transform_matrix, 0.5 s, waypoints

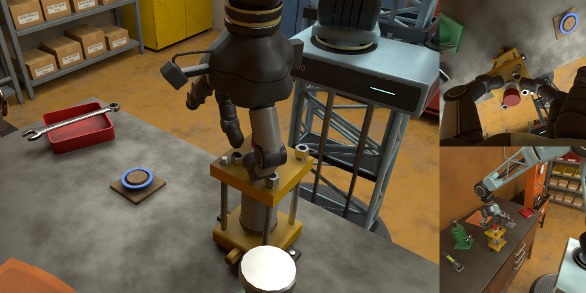R 645 102 1075, -4 -5 -100, -52 -85 6, 29, tips 0 -29 159, 30 124 157, 0 23 160, -30 124 157. Base. Camera 1010 342 1398, -65 -49 -58, -61 79 0
matrix: 0.851 -0.524 -0.035 0.645 -0.525 -0.850 -0.051 0.102 -0.003 0.062 -0.998 1.075; gripper: 0.029; thumb: 0.000 -0.029 0.159; index: 0.030 0.124 0.157; middle: 0.000 0.023 0.160; ring: -0.030 0.124 0.157
base: 0.000 0.000 0.000

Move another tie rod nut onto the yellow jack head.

matrix: 0.967 0.254 0.019 0.655 0.254 -0.965 -0.057 0.139 0.004 0.060 -0.998 1.093; gripper: 0.027; thumb: 0.000 -0.026 0.158; index: 0.030 0.124 0.158; ring: -0.030 0.123 0.158
